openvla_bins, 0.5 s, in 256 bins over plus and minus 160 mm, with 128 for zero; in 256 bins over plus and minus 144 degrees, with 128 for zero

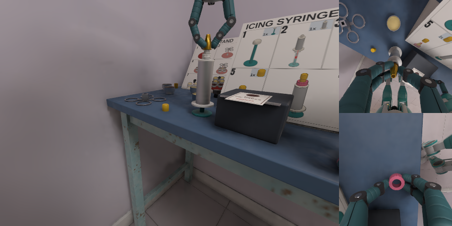R 255 60 183, 0 94 33, -70 24 -68, 24, tips 0 -20 145, 12 22 147, -12 21 147. L 97 -174 335, -2 95 32, 97 9 -22, 8, tips 0 12 145, 12 -12 146, -12 -13 146. Base. Camera 134, 0 -94 -33

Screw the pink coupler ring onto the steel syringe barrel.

128 128 128 128 128 128 20 128 128 128 128 128 128 128 128 128 128 137 131 128 128 128 0 128 128 128 128 128 128 128 128 128 128 128 128
